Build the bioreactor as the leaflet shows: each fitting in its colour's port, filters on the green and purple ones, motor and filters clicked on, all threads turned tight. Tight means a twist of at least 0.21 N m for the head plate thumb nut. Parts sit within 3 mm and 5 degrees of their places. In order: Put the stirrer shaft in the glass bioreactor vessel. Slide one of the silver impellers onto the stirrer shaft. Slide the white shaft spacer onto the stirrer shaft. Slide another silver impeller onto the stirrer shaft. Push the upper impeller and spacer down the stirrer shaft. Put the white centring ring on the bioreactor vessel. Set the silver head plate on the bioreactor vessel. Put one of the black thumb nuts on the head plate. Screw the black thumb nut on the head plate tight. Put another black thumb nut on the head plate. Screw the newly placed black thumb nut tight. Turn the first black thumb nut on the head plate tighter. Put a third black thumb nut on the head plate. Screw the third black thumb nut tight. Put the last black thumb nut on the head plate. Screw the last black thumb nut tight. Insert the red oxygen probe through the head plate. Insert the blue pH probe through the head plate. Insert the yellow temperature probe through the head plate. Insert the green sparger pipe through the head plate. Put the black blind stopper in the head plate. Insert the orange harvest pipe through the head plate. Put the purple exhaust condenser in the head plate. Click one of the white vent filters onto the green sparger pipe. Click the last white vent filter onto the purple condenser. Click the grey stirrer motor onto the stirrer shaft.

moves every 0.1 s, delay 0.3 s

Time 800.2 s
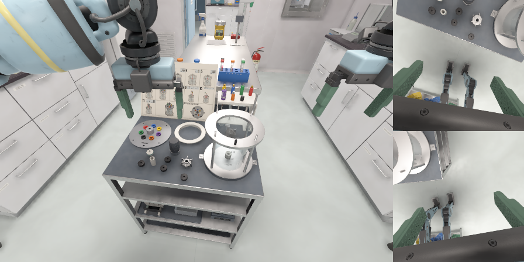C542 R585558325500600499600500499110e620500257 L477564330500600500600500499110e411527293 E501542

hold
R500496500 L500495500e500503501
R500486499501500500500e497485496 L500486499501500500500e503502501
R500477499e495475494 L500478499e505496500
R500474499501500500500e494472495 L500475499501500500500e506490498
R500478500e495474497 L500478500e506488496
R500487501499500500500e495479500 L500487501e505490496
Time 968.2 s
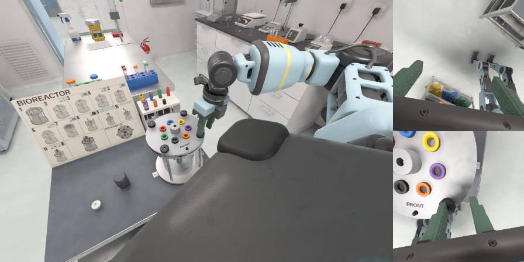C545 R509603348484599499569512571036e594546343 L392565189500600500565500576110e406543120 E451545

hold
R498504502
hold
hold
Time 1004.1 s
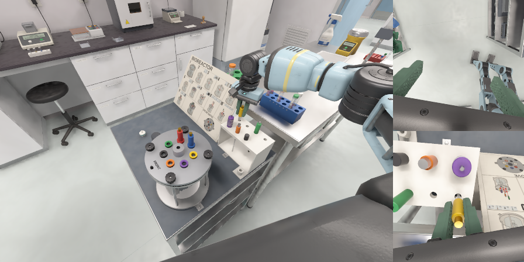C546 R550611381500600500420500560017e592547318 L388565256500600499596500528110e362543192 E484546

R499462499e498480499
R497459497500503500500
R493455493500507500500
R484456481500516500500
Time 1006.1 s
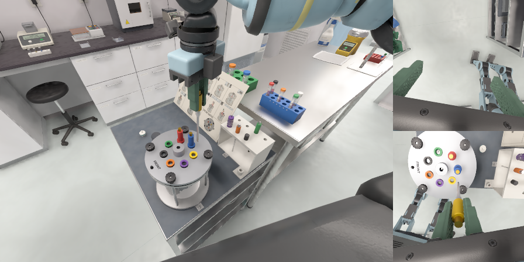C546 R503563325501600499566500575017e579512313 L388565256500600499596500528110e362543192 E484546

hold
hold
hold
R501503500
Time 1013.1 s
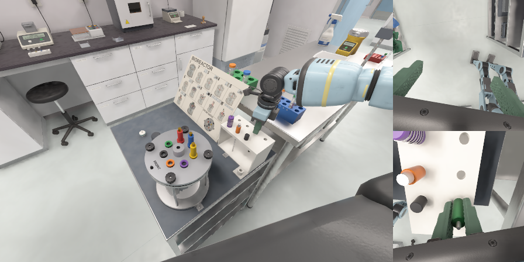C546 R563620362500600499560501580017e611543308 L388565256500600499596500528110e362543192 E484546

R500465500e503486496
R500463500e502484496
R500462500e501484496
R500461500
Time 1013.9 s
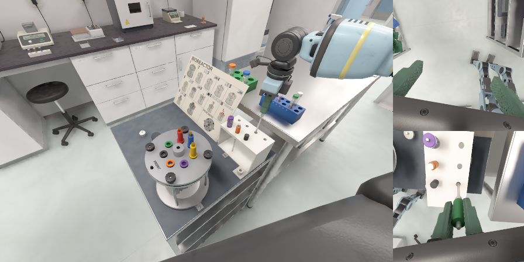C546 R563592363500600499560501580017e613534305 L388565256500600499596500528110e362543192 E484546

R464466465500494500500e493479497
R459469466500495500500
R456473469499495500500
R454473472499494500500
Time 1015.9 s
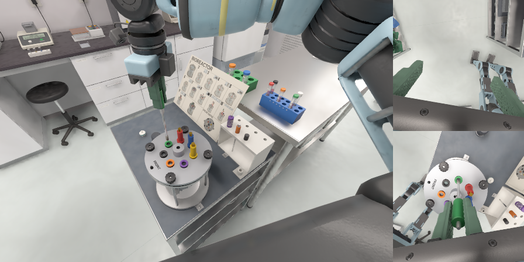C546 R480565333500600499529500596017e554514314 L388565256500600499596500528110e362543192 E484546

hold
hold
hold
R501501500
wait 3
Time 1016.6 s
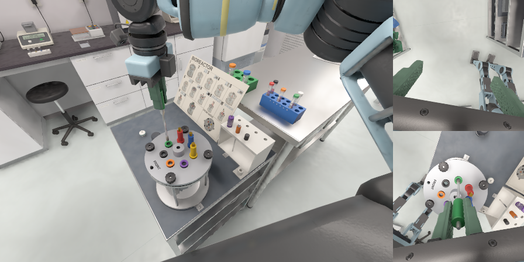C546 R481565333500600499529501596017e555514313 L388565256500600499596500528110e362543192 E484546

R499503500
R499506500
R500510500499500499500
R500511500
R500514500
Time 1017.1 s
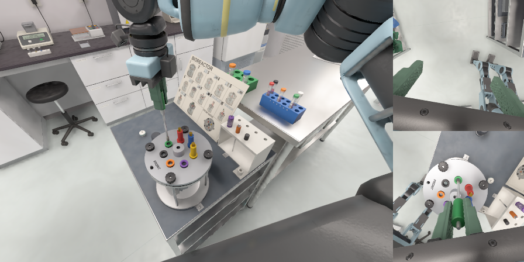C546 R481566333500600499529500596017e555514314 L388565256500600499596500528110e362543192 E484546

R500518500
R500526500
R500533500
R500537500e501515505
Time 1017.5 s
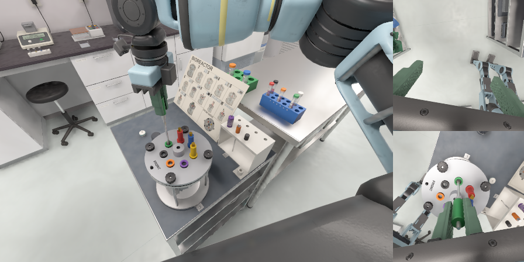C546 R481571333501600499529501596017e554516315 L388565256500600499596500528110e362543192 E484546

R500538500e498513504
R500537500
R500535499
R500526500
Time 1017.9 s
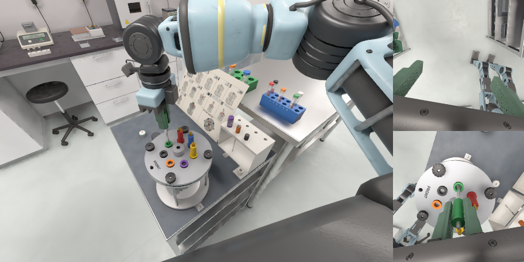C546 R481585333501600498529501596017e554523317 L388565256500600499596500528110e362543192 E484546

R500515500
R500508500
R500503500
R500501500
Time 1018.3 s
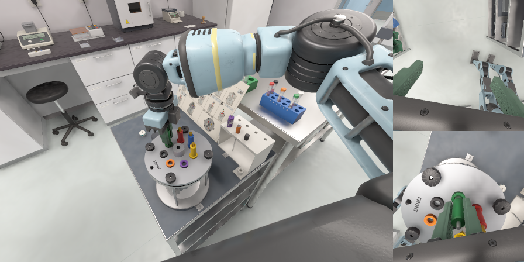C546 R481599333501600499529501596017e554530319 L388565256500600499596500528110e362543191 E484546

hold
hold
R500501500500499500514
hold
R500501500500500500500
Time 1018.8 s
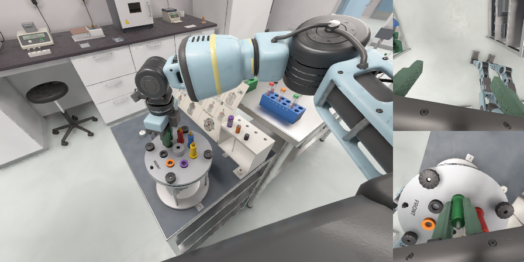C546 R481601333501600499529501596017e553531319 L388565256500600499596500528110e362543192 E484546

hold
hold
hold
hold
R500493500
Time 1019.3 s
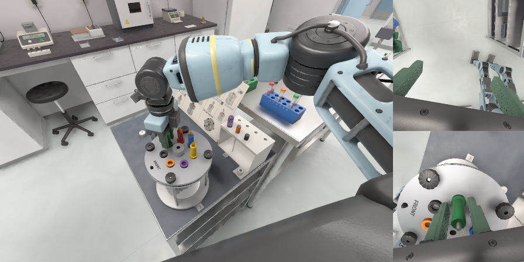C546 R481602333501600499529501596031e553531319 L388565256500600499596500528110e362543192 E484546

R500485500
R500476500
R501471500e504484496
R507465502e507479495
R516465505500499500500
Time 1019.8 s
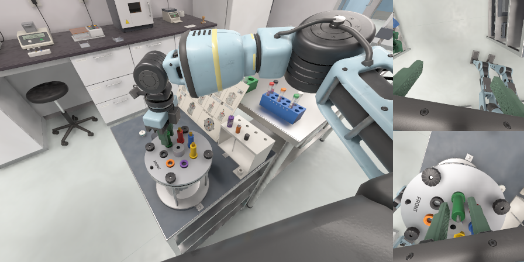C546 R481597333501600499529501596031e554530319 L388565256500600499596500528110e362543192 E484546

R534481510500497500500
R549499515500497500500
R555513517500497500500e548505500
R553518516500496500500
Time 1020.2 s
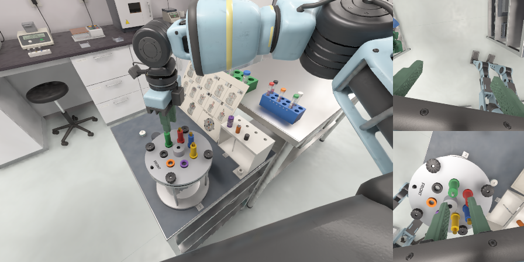C546 R486583334501600499527500596031e558522317 L388565256500600499596500528110e362543192 E484546

R551521515500496500500
R551523515500496500500
R551525516500496500500e539513492
R551526516500497500500
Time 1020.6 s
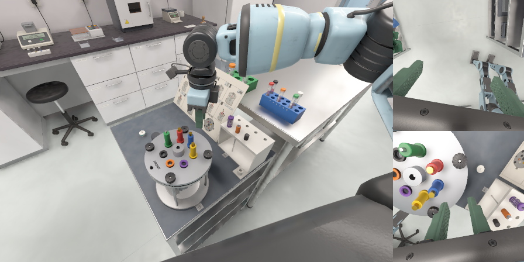C546 R512590342500600499521501598031e583526317 L388565256500600499596500528110e362543192 E484546

R550526515500497500500
R548527514500497500500
R543525513500497499500
R535521511500497499500e518509491
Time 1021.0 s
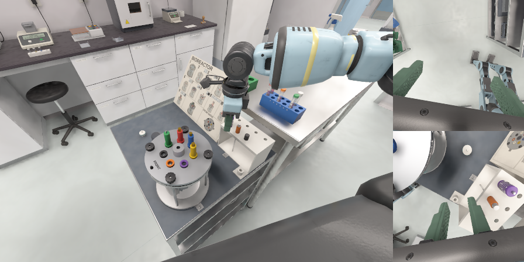C546 R531600348500600499517501599031e596531314 L388565256500600499596500528110e362543191 E484546

R525514508e511504494
R515508505
R507505502500500500500
hold
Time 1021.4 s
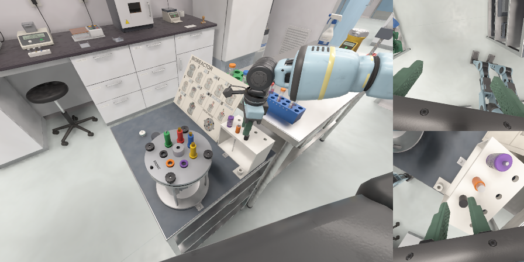C546 R549610353500600499512501599031e607538310 L388565256500600500596500528110e362543192 E484546

hold
hold
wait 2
R499499500
hold
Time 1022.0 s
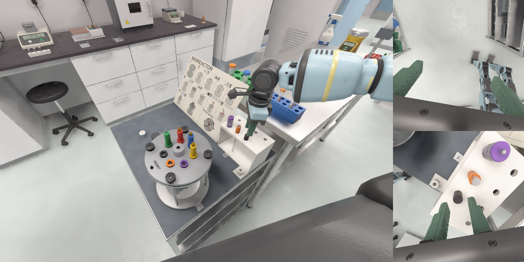C546 R551612354500600499512501599031e610538309 L388565256500600499596500528110e362543192 E484546

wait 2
R500505499
R500511499
R500517500500499500500
R500520500
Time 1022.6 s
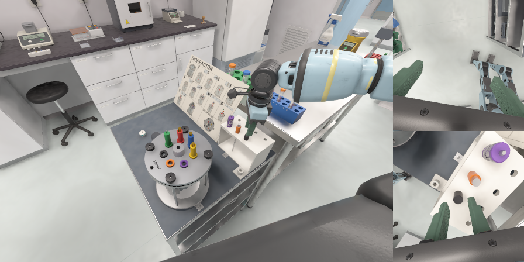C546 R551612354500600499512501599031e609538309 L388565256500600499596500528110e362543192 E484546

R500517500
R500511500
R500505500
R500503500
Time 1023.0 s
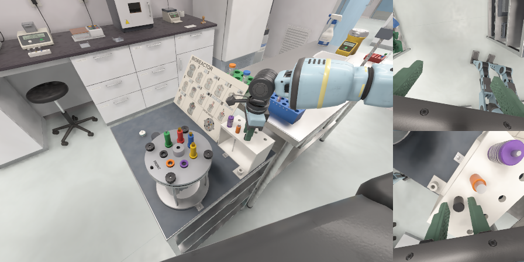C546 R551619354500600499511501599031e609541309 L388565256500600499596500528110e362543192 E484546

hold
hold
R500500500500500500477
hold
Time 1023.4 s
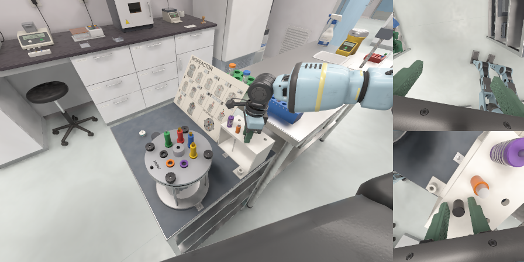C546 R551621354500600499511501599031e608543310 L388565256500600499596500528110e362543192 E484546

hold
hold
hold
hold
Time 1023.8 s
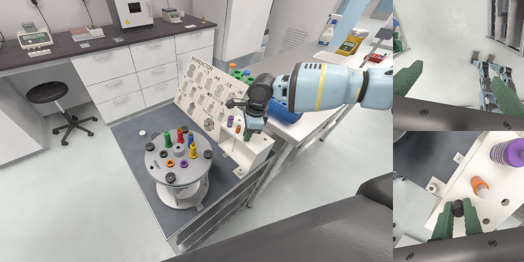C546 R551621354500600499511501599016e608543310 L388565256500600499596500528110e362543192 E484546

R500493500
R500484499
R497471498e504486496
R492463497500498500500e501482497
R479457492500494500500e493480501
R466456486500491500500e485479505
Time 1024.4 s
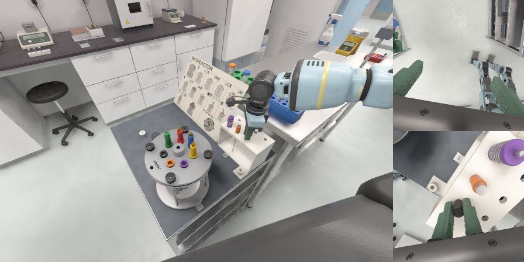C546 R551618354500600499511501599016e609542309 L388565256500600499596500528110e362543192 E484546

R457459481500488500500e478479508
R453465479500487500500e472481510
R450468479500487500500e466482511
R448472478500486500500e462484511
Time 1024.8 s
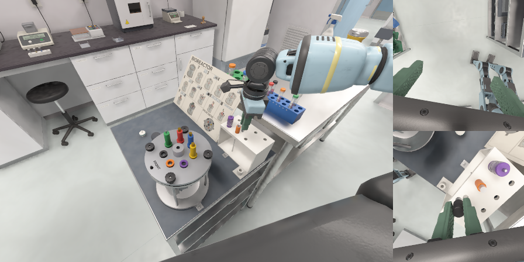C546 R540598349500600500501500600016e603531311 L388565256500600499596500528110e362543192 E484546

R446476478500485500500e459486510
R445480477499485500500e457487508
R444484476499485500500e454489506
R444492476500485500500e451494505
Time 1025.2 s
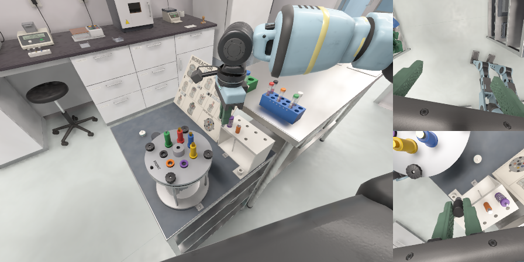C546 R518585340500600500480500598016e587523315 L388565256500600499596500528110e362543192 E484546

R444502477500485501500e452499503
R447513478500485501500e452505502
R460523483500489501500
R475532489500493500500
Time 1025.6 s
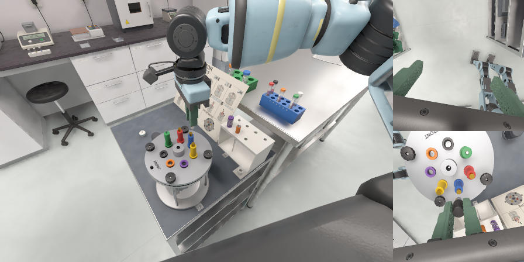C546 R497579331501600499461501592016e571520317 L388565256500600499596500528110e362543192 E484546

R488527495
R496519499
R500509500
R501503500
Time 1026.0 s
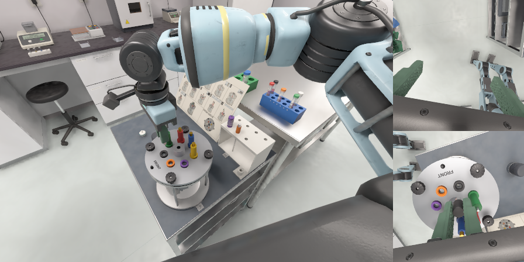C546 R478590323501600499445501583016e553526318 L388565256500600499596500528110e362543192 E484546

hold
hold
hold
R500503501
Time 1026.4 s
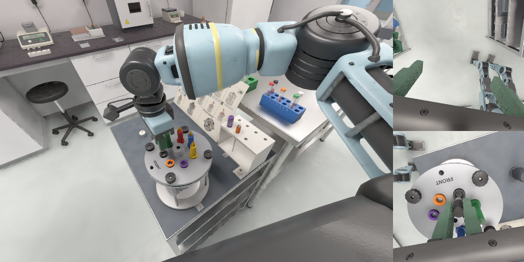C546 R478593323500600500445501584016e553528318 L388565256500600499596500528110e362543192 E484546

R499506501
R499509500
R499511500
R499513500
R500513500
